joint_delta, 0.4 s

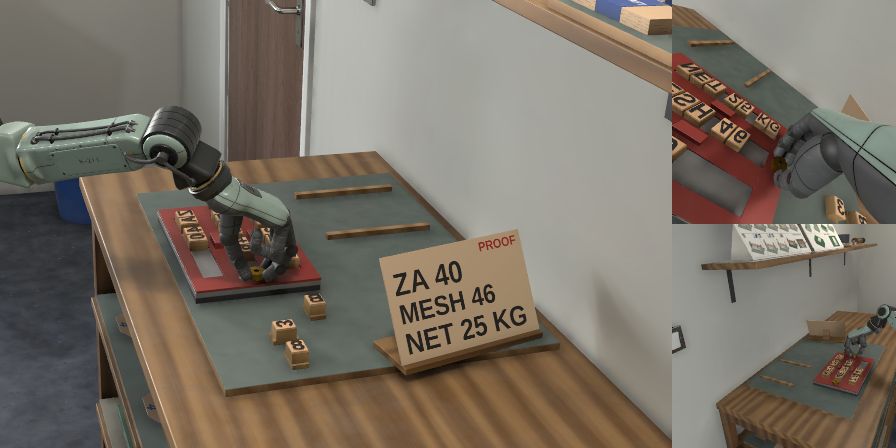R joints 47 0 106 22 -74 -35, 467 -284 56, 3 0 -100, 98 -21 3, 15, tips 16 39 148, 32 75 150, 8 73 150, -14 50 69. Torso joints 777. Base. Camera -223 -1646 819, 47 78 -41, 87 -50 5

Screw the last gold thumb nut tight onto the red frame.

R451471532378550693485t509530488i496483494m499486494r500501498 B500500500
